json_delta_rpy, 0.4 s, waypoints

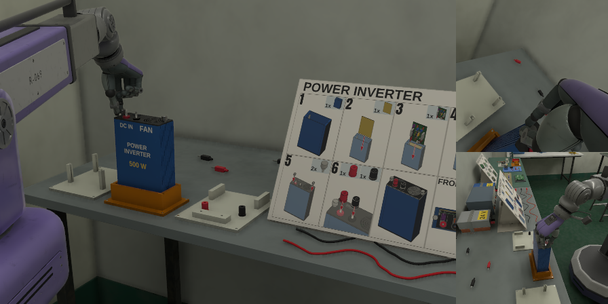R 784 48 212, 0 -1 -100, 100 -10 0, 0, tips 18 41 121, 17 58 121, 7 35 82, -9 30 74, -17 32 64. Base. Camera -546 -453 535, 94 18 -29, 18 -98 -2

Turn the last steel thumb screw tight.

{"arm": {"position": {"x": 0.0, "y": -1.6, "z": -0.7}, "rotation": {"roll": 0.0, "pitch": 0.0, "yaw": -0.1}, "thumb": {"thumb_x": -13.3, "thumb_y": -3.1, "thumb_z": 0.3}, "index": {"index_x": 8.3, "index_y": 5.5, "index_z": 0.2}, "middle": {"middle_x": -0.1, "middle_y": -0.6, "middle_z": -0.4}, "ring": {"ring_x": -0.1, "ring_y": 0.1, "ring_z": -0.1}, "little": {"little_x": 0.1, "little_y": 0.1, "little_z": -0.2}}}
